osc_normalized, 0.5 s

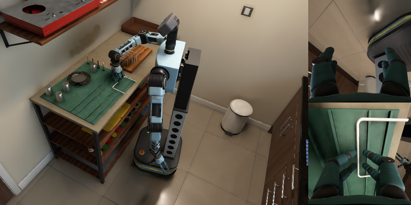R 433 -94 890, -14 3 -99, -95 27 14, 13, tips 19 -15 131, 19 15 131, -19 14 131, -19 -15 131. L -63 328 481, -31 -5 -95, 70 -68 -19, 112, tips 19 66 131, 19 -66 131, -19 -66 131, -19 66 131. Base. Camera -60 1267 2128, 9 -69 -72, -97 -23 10

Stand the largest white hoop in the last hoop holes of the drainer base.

[0.001, -0.003, -0.074, 0.000, 0.001, -0.007, 0.76, 0.000, 0.000, 0.000, 0.000, 0.000, 0.000, 0.000, 0.000, 0.000, 0.000, 0.000, 0.000, 0.000, 0.000, 0.000, 0.000, 0.000, 0.000, -1.00, 0.000, 0.000, 0.000, 0.000, 0.000, 0.000, 0.000, 0.000, 0.000, 0.000, 0.000, 0.000, 0.000, 0.000, 0.000]
